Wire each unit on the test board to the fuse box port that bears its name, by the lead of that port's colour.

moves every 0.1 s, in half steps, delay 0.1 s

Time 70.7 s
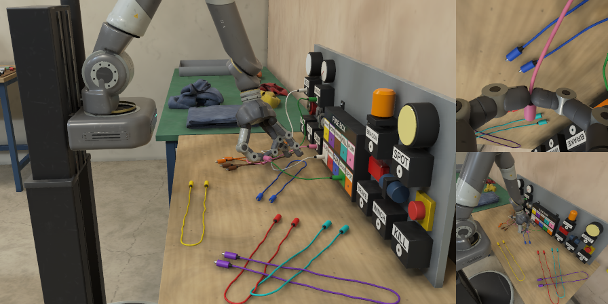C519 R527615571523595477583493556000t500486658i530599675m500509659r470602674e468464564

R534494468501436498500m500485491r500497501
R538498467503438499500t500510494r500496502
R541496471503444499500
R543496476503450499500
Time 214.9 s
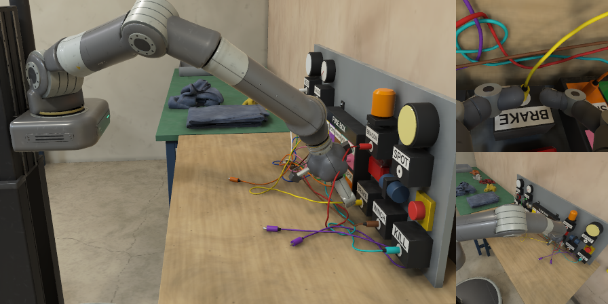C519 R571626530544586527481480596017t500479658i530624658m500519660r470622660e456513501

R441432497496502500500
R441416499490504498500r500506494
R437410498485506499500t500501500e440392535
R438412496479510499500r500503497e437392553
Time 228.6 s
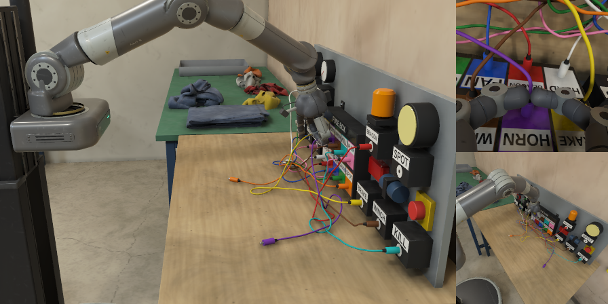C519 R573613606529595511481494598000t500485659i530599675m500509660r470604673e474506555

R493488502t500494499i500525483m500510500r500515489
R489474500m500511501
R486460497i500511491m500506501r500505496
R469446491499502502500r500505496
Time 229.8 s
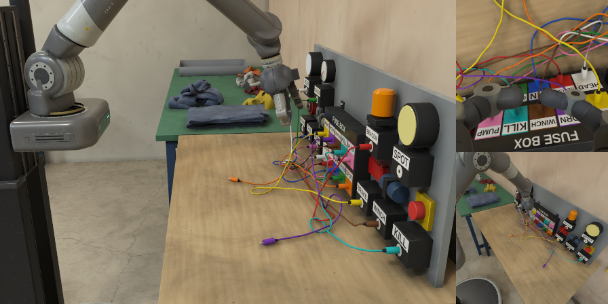C519 R543593588527596500525493597017t500479658i530624657m500519660r470620661e450476550

R445498430501554509500
R454500429500554506500
R461502428501554503500r500503497
R465504427499556502500r500503497
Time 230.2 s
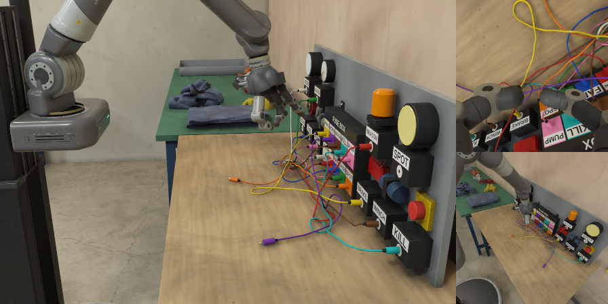C519 R531592572521597491561494579017t500479658i530624657m500519660r470619662e441469551

R466506425499558502500r500503497
R465510427499556502500r500503497
R466510425497554501500
R466510425497554501500
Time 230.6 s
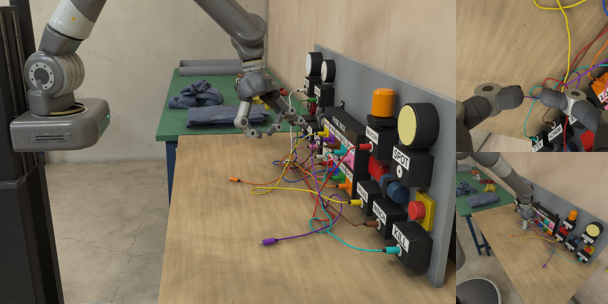C519 R523594556515597483589494546017t500479658i530624657m500519660r470616664e437466551

R464512426500556500500
R461514428500556500500
R462514426497554501500r500506495
R462516426497554501500
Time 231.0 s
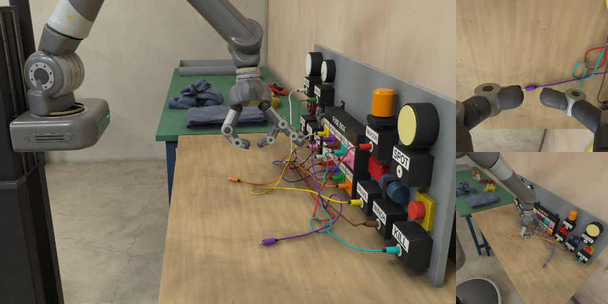C519 R514597537505597478600494499017t500479658i530624657m500519660r470616664e436465550

R461518428497554501500
R459520427497552503500r500505496e509508482
R459520427494552504500r500505496e513510482
R460522429492554503500r500505496e518514486
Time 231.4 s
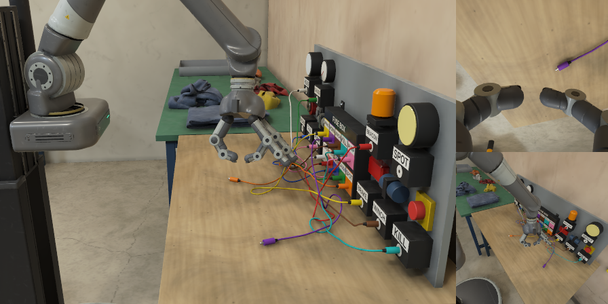C519 R506601523496597476593495464017t500479658i530624657m500519660r470620661e437466547

R460524431492552505500r500504496
R460524431492550505500
R463526435493548506500r500503497
R468524443496542505500
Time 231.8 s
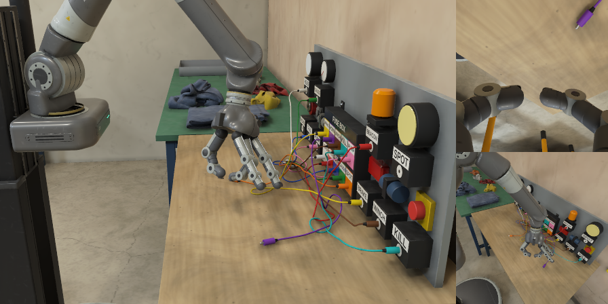C519 R497606508482595475572495431017t500479658i530624657m500519660r470621660e441470544

R475524454497534503500
R480524467497520501500r500504496
R487522478
R493512489500500500500
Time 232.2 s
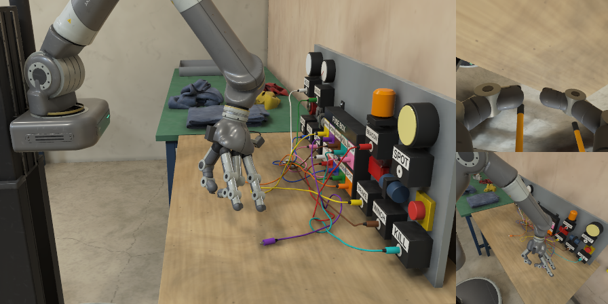C519 R492612499475594478556495417017t500479658i530624657m500519660r470622659e446474539

R497504497r500504496
hold
hold
hold
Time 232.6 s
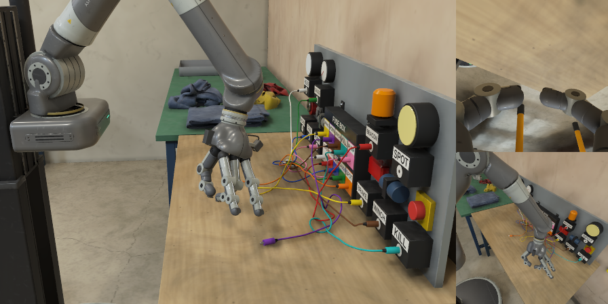C519 R491613498475594478556495417017t500479658i530624657m500519660r470622660e446475538

hold
B504500500
B515500500
B531500500
B544500500
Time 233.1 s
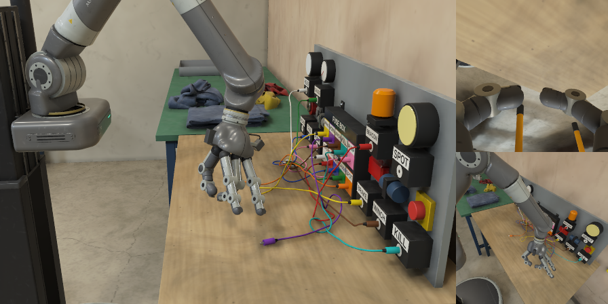C519 R495612498476594478556495417017t500479658i530624657m500519660r470622660e453475539

B552500500
B553500499
B549500499
B538500500
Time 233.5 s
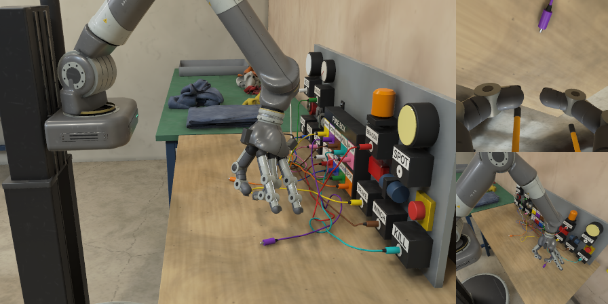C519 R515613499475594478556495417017t500479658i530624657m500519660r470622660e470475540

B524500500
hold
hold
hold
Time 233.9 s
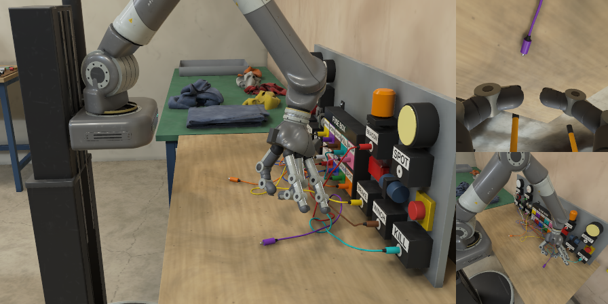C519 R526613500475594478556496417017t500479658i530624657m500519660r470622660e481475540

hold
hold
hold
R502520501500508500500
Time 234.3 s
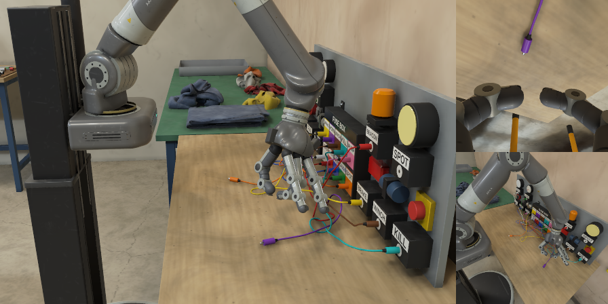C519 R526613500475594478556495417017t500479658i530624657m500519660r470622660e481475540

R504542501500514500500
R506562502500520500500
R505570504500524500500
R505576504498522499500
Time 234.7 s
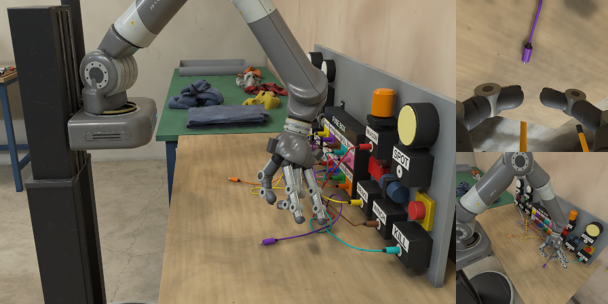C519 R527621500473594481547496412017t500479658i530624657m500519660r470622660e487480539

R506578502499518497500
R504570501501512498500
R502558501
R499542502
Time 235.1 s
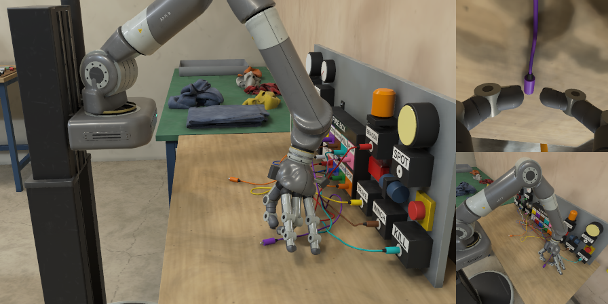C519 R527639501470594485534495406017t500479658i530624657m500519660r470622660e498494536

R499526502
R500510500
hold
Rt500500501
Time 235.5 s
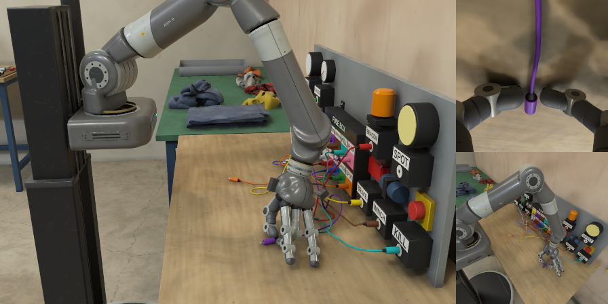C519 R527643501471594485535495406017t500479657i530624657m500519660r470622660e499496536

hold
Rt500503501m500496500r500503497
Rt500504501m500495500
Rm500495500
Rt500504500m500495500
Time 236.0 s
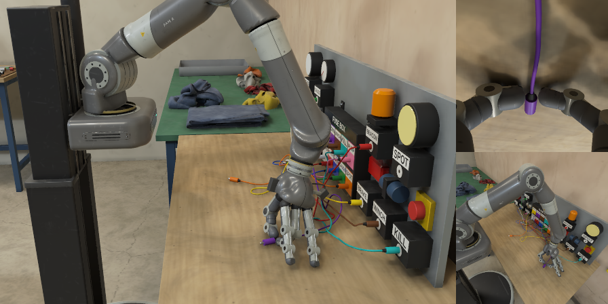C519 R527643501471594485535495406011t500482657i530624657m500515660r470621660e499495535

Rm500495500
Rt500498500m500499500
Rt500502499i500498502m500494497r500502498
Rt500505497i500493506m500489493r500498501
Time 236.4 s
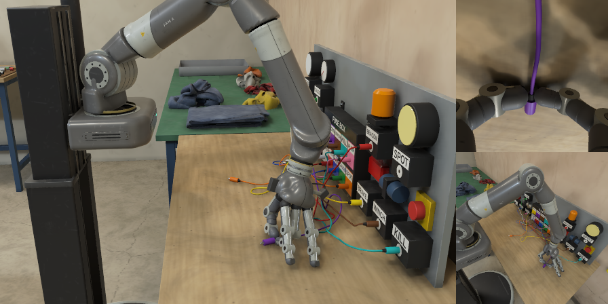C519 R527643501471595485535495406007t500483657i530624657m500513661r470621660e499495536

R500500500t500509495m500485490r500495504
R499484502i500492506r500494505
R498462506t500509496i500492506m500487493r500495504
R497436518500496500500t500507497i500492506m500489495r500496503
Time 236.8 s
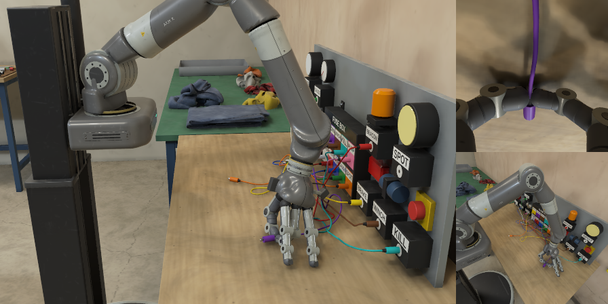C519 R528641501471594484535495406001t500485656i530617663m500509658r470613667e497493537

R498418533500490500500t500504499i500492505m500494498r500496503e457438524
R497410552500478500500i500492505
R497412565501470498500t500505498i500492505m500492496
R496418573501466496500t500507497i500492505m500490495
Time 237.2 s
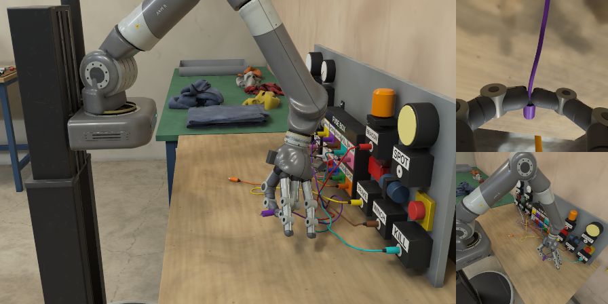C519 R527626508474595482543495410001t500485657i530609668m500509659r470609670e489482542

R496422578504464495500t500508497i500492505m500488494
R496426580506462496500t500509496i500491504m500487493
R494430583506462496500t500510495i500493503m500485491
R494434585507464494500i500495502
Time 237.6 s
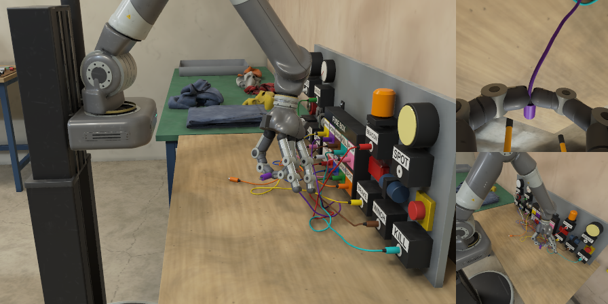C519 R526606527485596478568494427000t500486657i530598675m500509659r470609670e470465553

R495440588507462494500
R496458590508460497500
R496478595507458498500
R495494599505458498500
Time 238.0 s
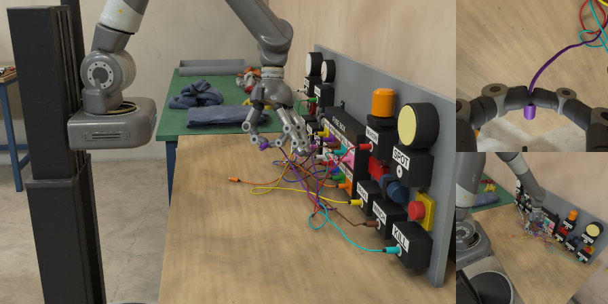C519 R525595547496598479587493451000t500486657i530595676m500509659r470609670e457458558

R494504600503456499500
R493508602503456499500
R495510603503458499500
R496506601502458501500
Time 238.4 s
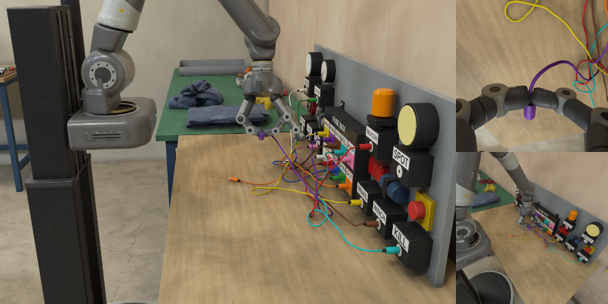C519 R524596566503598481597493478000t500486657i530595676m500509659r470609670e455458562

R496504601500456500500
R496502601501456498500
R493500602503458499500
R495498603502458501500e513506516
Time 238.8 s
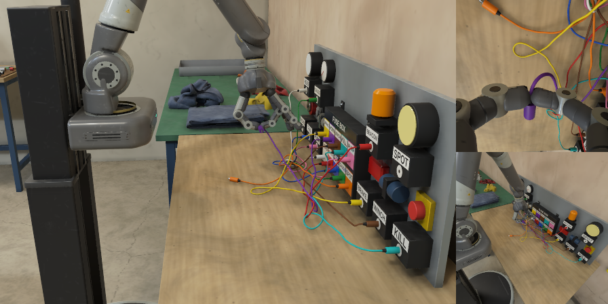C519 R524597589510598482599492511000t500486657i530595676m500509659r470608670e456458568

R498496602502456501500e518510515
R501496601503456499500
R502494603501458498500
R504498602501458498500
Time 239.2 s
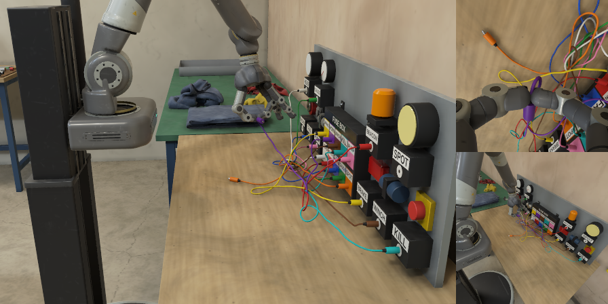C519 R523596614515598488588492547000t500486657i530595676m500509659r470608670e461461574

R511506602503458499500
R514518599503458499500
R515530597503460499500
R516540598501460498500
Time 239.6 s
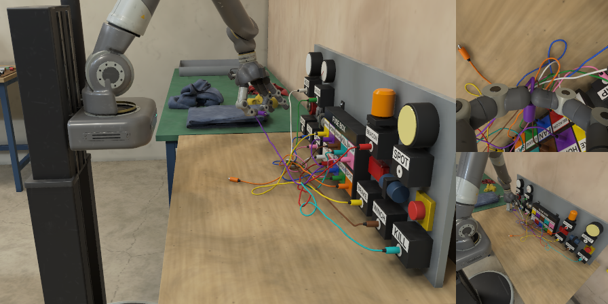C519 R525598634519598493572492569000t500486657i530595676m500509659r470608670e467465579

R520542595501460498500
R520542593500460496500
R520542593499462491500
R522544596500462489500
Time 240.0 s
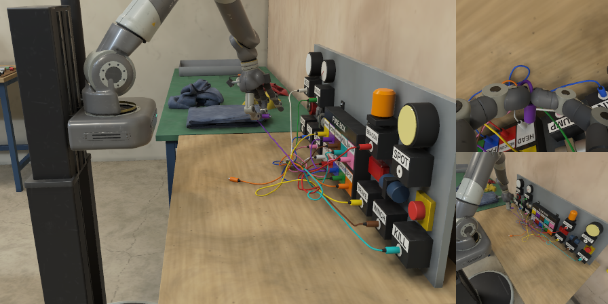C519 R530608658522598498544492589000t500486657i530595676m500509659r470608670e480479594

R524544595500462489500
R527544592500462489500e530560550
R529544592502462490500
R532544591503462493500
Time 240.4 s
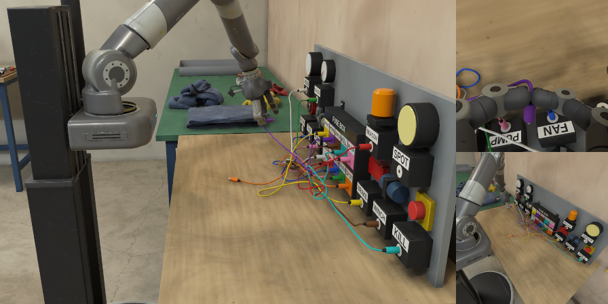C519 R535617676527596503519491598000t500486657i530595676m500509659r470608670e485489603

R534544590503464493500
R540544586503466493500
R548544578504468495500
R551540562503478497500
